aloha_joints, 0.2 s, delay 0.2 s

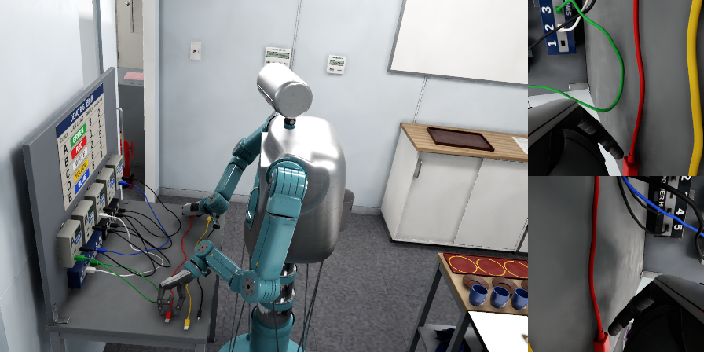R joints 35 41 -88 103 -16 -96 60, 373 -312 19, 5 -75 -66, 100 7 0, 13, tips 15 27 124, 15 67 126, 7 44 74. L joints 10 25 -54 99 -37 -93 38, 366 271 18, -1 75 -67, -100 -1 1, 14, tips 15 -26 124, 15 -67 125, 7 -43 74. Torso joints 401. Base. Camera 165 1412 1138, -4 -89 -46, -99 -1 10
[0.174, 0.433, -0.939, 1.735, -0.648, -1.626, 0.667, 0.14, 0.015, -0.026, 0.124, 0.015, -0.067, 0.125, 0.007, -0.043, 0.074, 0.605, 0.711, -1.536, 1.790, -0.275, -1.681, 1.046, 0.14, 0.015, 0.027, 0.124, 0.015, 0.067, 0.126, 0.007, 0.044, 0.074, 0.401, 0.000, 0.000, 0.000]

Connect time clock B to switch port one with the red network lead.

[0.184, 0.437, -0.960, 1.714, -0.639, -1.620, 0.692, 0.13, 0.015, -0.028, 0.124, 0.015, -0.066, 0.125, 0.007, -0.044, 0.074, 0.598, 0.705, -1.536, 1.771, -0.281, -1.664, 1.058, 0.13, 0.015, 0.028, 0.124, 0.015, 0.065, 0.126, 0.007, 0.044, 0.074, 0.400, 0.000, 0.000, 0.000]
